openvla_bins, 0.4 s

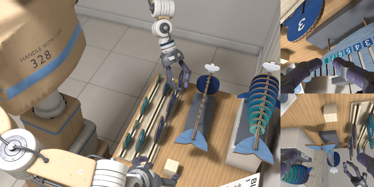R 56 217 895, 40 1 92, -84 -40 37, 89, tips 0 -53 146, 0 53 146. L 164 -27 1197, 35 91 22, 85 -41 33, 15, tips 0 16 146, 0 -15 147. Base. Camera 1007, 0 -69 -73

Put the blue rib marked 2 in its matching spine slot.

128 128 128 128 128 128 181 128 128 128 128 128 128 112 145 118 124 164 169 30 128 128 128 128 128 128 128 128 128
